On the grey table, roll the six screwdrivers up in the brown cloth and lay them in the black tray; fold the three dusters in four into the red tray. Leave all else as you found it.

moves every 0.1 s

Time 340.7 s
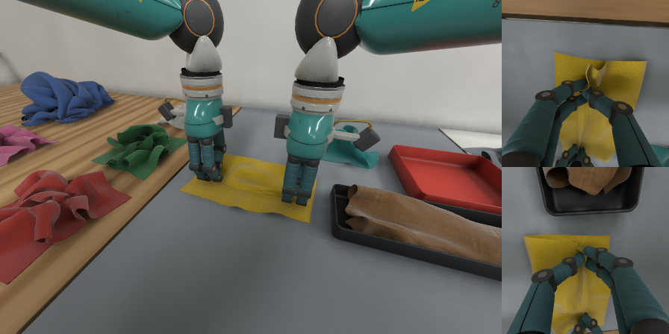C538 R517558304498600495472494404000t500490646i512505648m488506648e587489280 L481558317499600495529505596000t500503646i512493648m488499646e419477285 E500538

R501496501499500500500 L500495500501500500500
R501492501498500500500 L500490501503500499500
R501489501498500501500 L499488500504500499500
R501488500498500501500 L499488499504500499500
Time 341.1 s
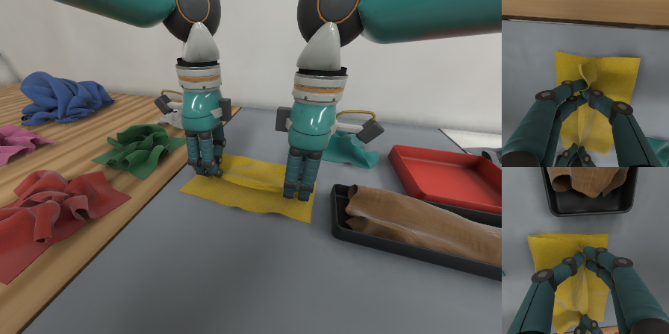C538 R517555304498600493472492404000t500490646i512505648m488506648e588487280 L481554317500600499529501596000t500503646i512493647m488499646e417474285 E500538

R502489499497500501500 L499488498503500499500
R502490499496500501500 L498488498503500499500
R502491498496500501500 L498489497503500499500
R501492498 L498490496503499499500
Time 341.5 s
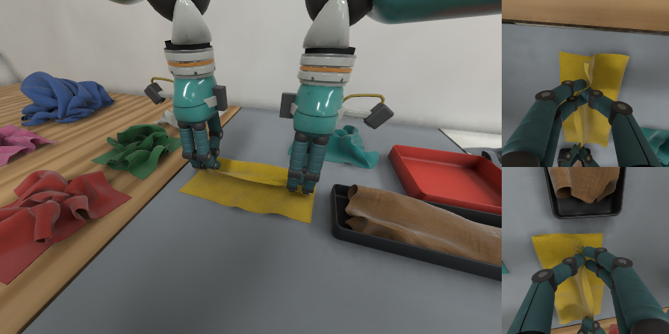C538 R518550304496599487472487405000t500491646i512504648m488506648e589485281 L480549316501600504529496596000t500502646i512493648m488499646e413471284 E500538

R501493499498500500500 L499492496
R501495499498500500500 L499494498501500500500
R501497499 L500496499
hold
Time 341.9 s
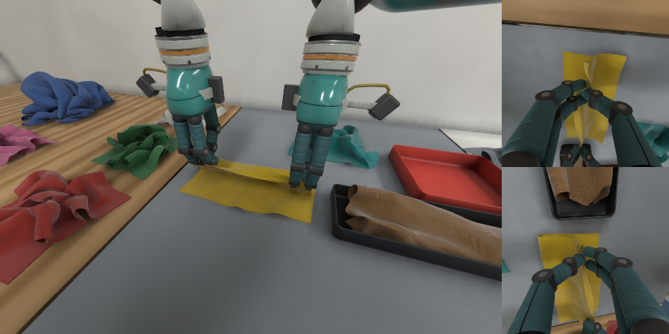C538 R518548303496599485472485405000t500491646i512504648m488506648e589484281 L480546315502600506528493596000t500502646i512493648m488499646e412469284 E500538

R500499500
hold
hold
R500502500499500500500 L499502499501500500500
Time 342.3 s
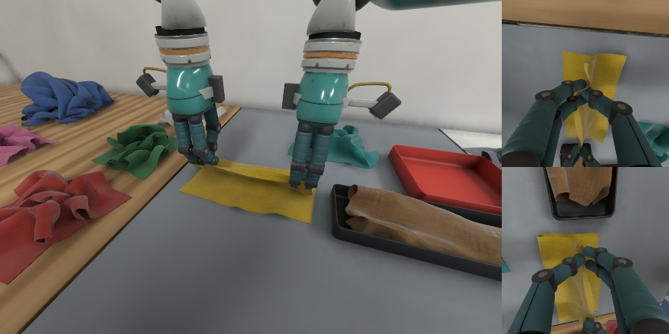C538 R518548303496599485472485405000t500491646i512504648m488506648e589484281 L480546315502600506528494596000t500502646i512493648m488499646e412469284 E500538

R500504499 L498504497
R500506498498500501500 L497506495502500499500
R500506498497500501500 L497507494503500499500
R500507498497500501500 L497508494
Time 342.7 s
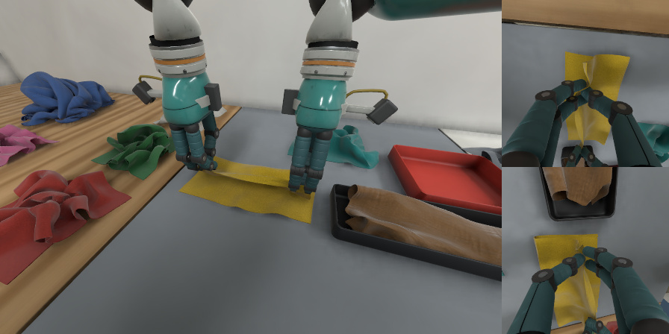C538 R518550302495598482472482406000t500491646i512504648m488506648e589486280 L479549314503600509528490595000t500502646i512493648m488499646e410470283 E500538

R501507498498500501500 L496508495502500499500
R501507498498500500500 L496509495503500499500
R501507499498500500500 L496509495
R501508499 L496509495502500500500e496501498
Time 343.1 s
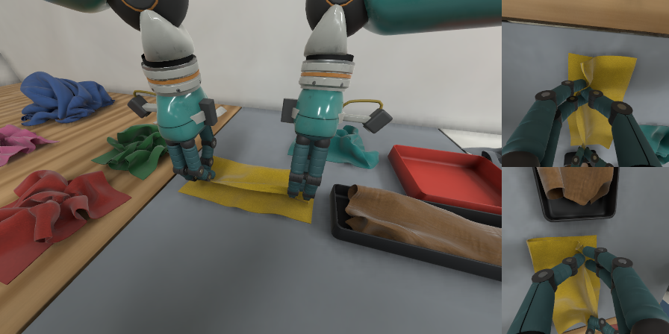C538 R518553302494598479472478406000t500491646i512504648m488506648e588488280 L478552311504599513528487595000t500502646i512493648m488500646e407472282 E500538

R501507499498500500500 L496509495502500500500
R502506499 L496507497502500500500
R502505499 L496507498502500500500
R502504500499500500500 L497505499
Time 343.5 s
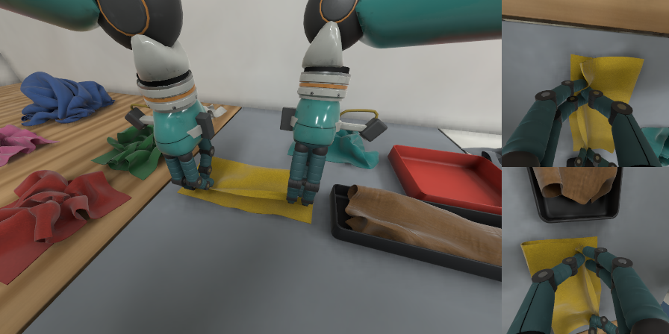C538 R518555301494597477473477407000t500491646i512504648m488506648e588489280 L477555310505599516528483595000t500502646i512493648m488500646e406473281 E500538

R502503500 L497504499501500500500
hold
L497501500
hold
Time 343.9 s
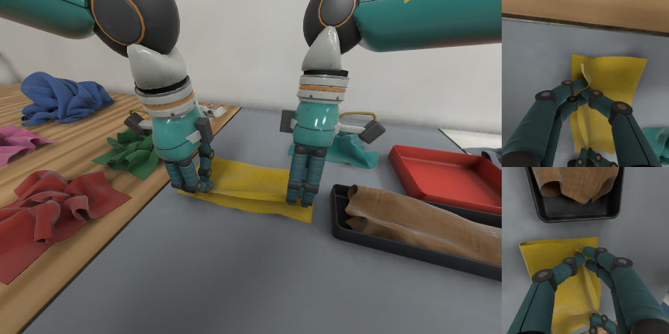C538 R518556301493597476473476407000t500491646i512504648m488506648e588490280 L477556309506598517528482594000t500502646i512493648m488500646e406474281 E500538

hold
R502500499501501500500t500516493i500487494 L497500499t500487493i500512494
R501500497502501499500t500509495i500494496m500493496 L497500498499500501500t500495496i500506496m500500498
R501500497502500499500t500496498i500507498m500506498 L497500498t500510499i500494498m500488500
R501500497502500499500t500487500i500516499m500514499 L497500498499500501500t500519500i500486499m500481501
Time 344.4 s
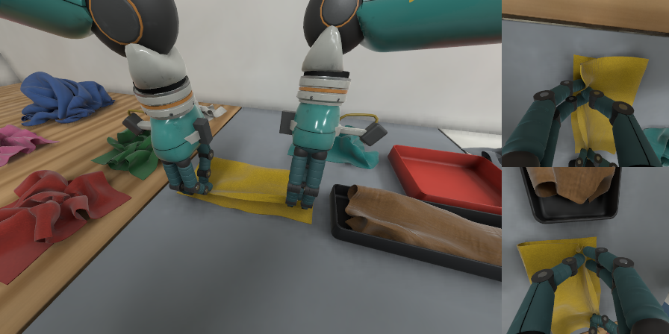C538 R518556300493597478472477407000t500491646i512505647m488507648e588490280 L477556309505599516528483595000t500502645i512492647m488499645e405474281 E500538

R501500498t500485500i500518499m500516499 L497500497499500501500t500519501i500486500m500481502
R499500497502500500500t500490501i500513501m500512500 L499500497t500514501m500486502
R499500497502500499500t500496500i500506500m500505500 L500500497499500500500t500506500i500496500m500493500
R499499497502500499500 L500500497m500497500
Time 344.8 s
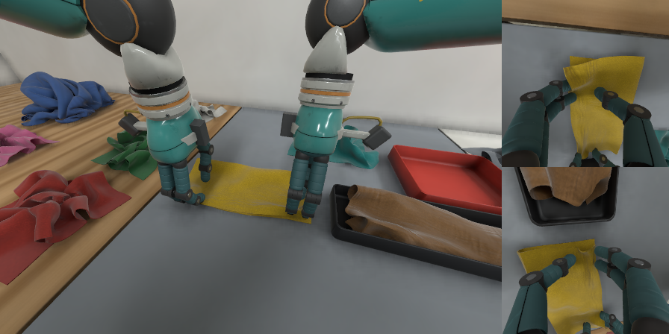C538 R518556299495598481472480406027t500477646i512522646m488522646e589489279 L476556307504599515528485595027t500523645i512478647m488479647e405474280 E500538

R498499497 L499500497499500500500
R499500497501500500500 L499500498
R499500498501500500500 L500500499499500500500
hold
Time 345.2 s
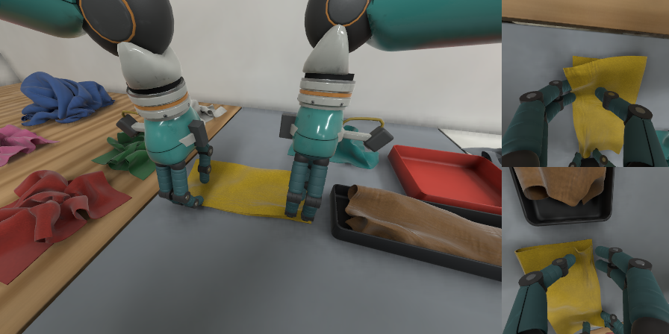C538 R518556298495598483472482406028t500477646i512522646m488522647e589489279 L476556306504599514528486595028t500523645i512478646m488478646e404474280 E500538

R500500500
hold
hold
R500495500501499499500t500494500i500506500m500506500 L499499495498500501500
R500489499502497499500 L497497490497500501500
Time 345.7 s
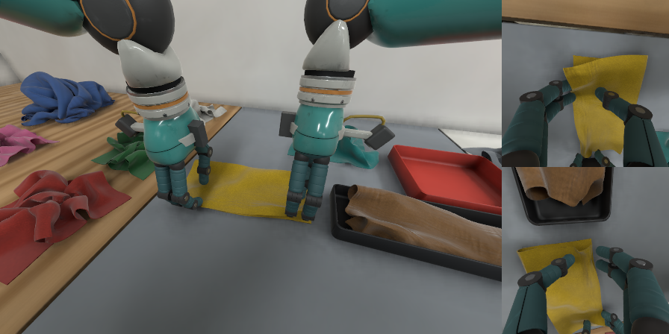C538 R518555298496599484473484405034t500474646i512525646m488524647e589489279 L475556305504599511528488595028t500523645i512478646m488478646e405474280 E500538

R498486500503493500500 L495496489496500501500
R496488502503489501500 L494495491496500501500
R495490504503486501500 L495494494497500501500
R495492505503483501500 L496494497498500501500
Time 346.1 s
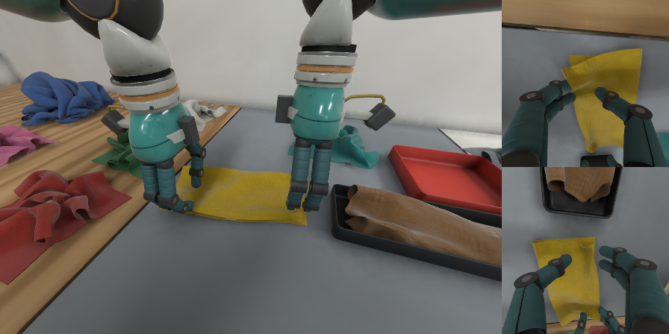C538 R516550299497599488490488401040t500471646i512528646m488528647e588485281 L473554301502600507528493596028t500523645i512478646m488478646e403472280 E500538

R495494505503482501500 L496495498498500501500
R495495506502483501500 L496495499498500501500
R495495506502483501500 L495494499498500501500
R495496505502483501500 L495494500498500501500
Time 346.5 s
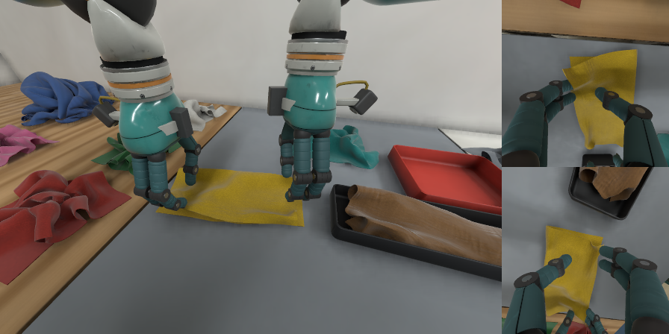C538 R514548301498600491514491401040t500471646i512528646m488528647e586483282 L471552301501600504528496596028t500523645i512478646m488478646e402470279 E500538

R495495505502483501500 L496494499498500500500
R494495506502482501500 L496494499498500500500
R494496506503482502500 L495494500498500501500
R493497506503483502500 L494494501498500501500
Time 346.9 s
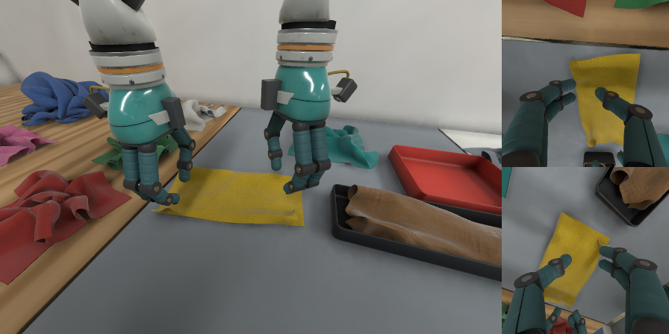C538 R512546304499600494540495408040t500471646i512528646m488528647e583482283 L469549300500600501528499596028t500523645i512478646m488478646e401469278 E500538

R493498506502483501500 L494494503
R491499507501483500500 L493493504
R490500507501483500500 L491493505
R490501507501482500500 L491492506
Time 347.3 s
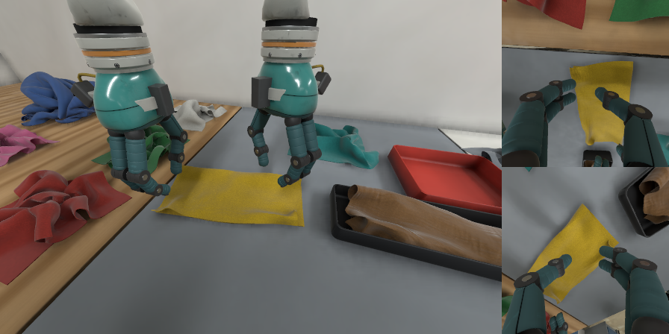C538 R507545307500600496565497424040t500471646i512528646m488528647e579481285 L466546302500600500528500596028t500523645i512478646m488478646e398467277 E500538

R490501508501482501500 L491492506
R489501508502483501500 L491492506
R490502507502483500500 L491493507
R490502507501483500500 L491493507
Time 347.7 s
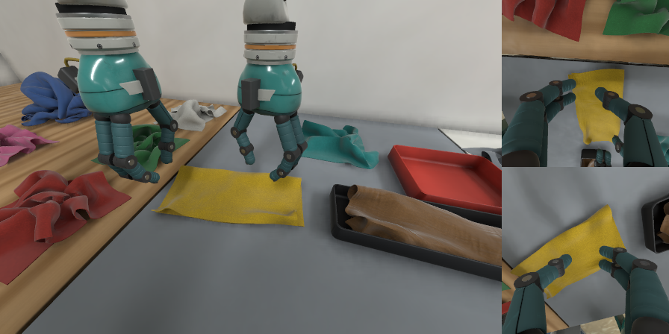C538 R503546310500600498583498444040t500471646i512528646m488528647e574480286 L462542305500600500528500596028t500523645i512478646m488478646e396464276 E500538

R489501508501483500500 L491492506
R489501508502483501500 L491492506
R491501507501485501500 L492494506
R494501505501488500500 L494495504
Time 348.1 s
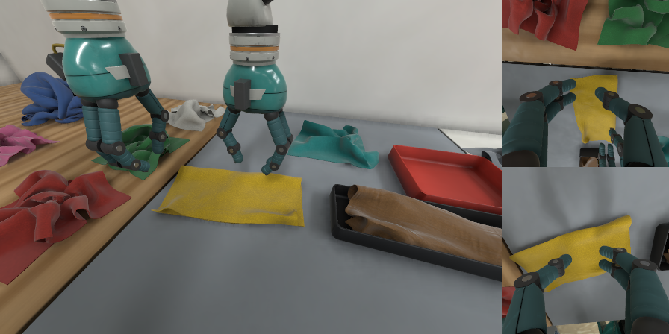C538 R499546314500600499594500465040t500471646i512528646m488528647e569480287 L458539308500600500528500596028t500523645i512478646m488478646e393463274 E500538

R496501504501492500500 L496496503
R497501503501495500500 L497498502
R498500501500497500500 L498499501
hold
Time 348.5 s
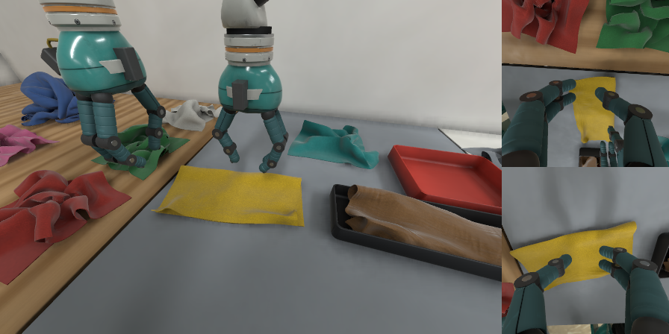C538 R497547314500600500596500471040t500471646i512528646m488528647e567480287 L457538308500600500528500596028t500523645i512478646m488478646e393462273 E500538

L500500500
hold
Rt500501500
R498502498500499500500t500504499i500497500m500497499
R496504496500497500500t500502500i500498500m500498500
R493506494500496500500t500505499i500497500m500496500
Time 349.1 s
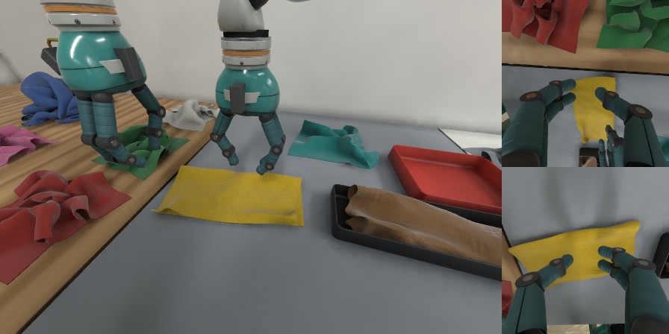C538 R496548313500600500597500474036t500473645i512526646m488526646e566480287 L457538308500600500528500596028t500523645i512478646m488478646e393462273 E500538

R491507492500495500500t500499500i500499500m500500501
R490508491500494500500t500499500
R490508491500493500500m500501500
R492509492500494500500
